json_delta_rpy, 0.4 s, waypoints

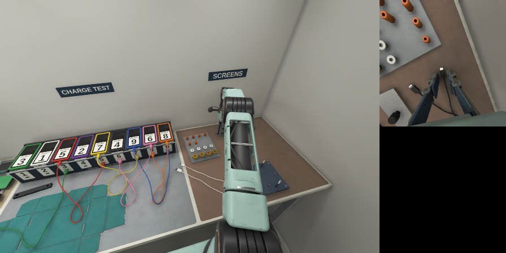R 660 -262 21, 0 0 -100, 99 -17 0, 24. Base. Camera 1 115 698, 73 -19 -65, -25 -97 0

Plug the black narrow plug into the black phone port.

{"arm": {"position": {"x": 0.0, "y": 0.0, "z": -3.2}, "rotation": {"roll": 0.0, "pitch": 0.0, "yaw": 0.1}, "grip": 0.10}}
